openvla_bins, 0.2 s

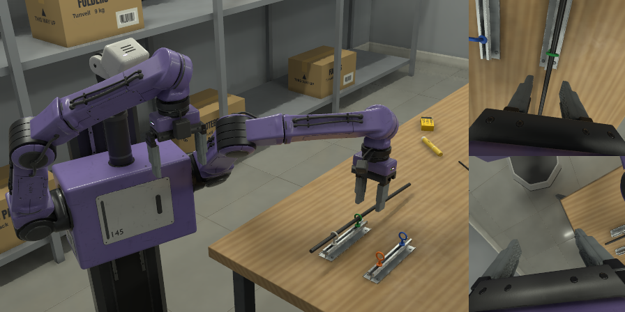R -118 17 1182, 5 89 45, 88 -25 40, 94. L 337 114 1372, 0 91 41, -72 -29 63, 47. Base. Camera 1649, -4 -89 -45

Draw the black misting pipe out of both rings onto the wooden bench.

128 128 128 128 128 128 255 128 134 131 128 128 128 127 128 128 128
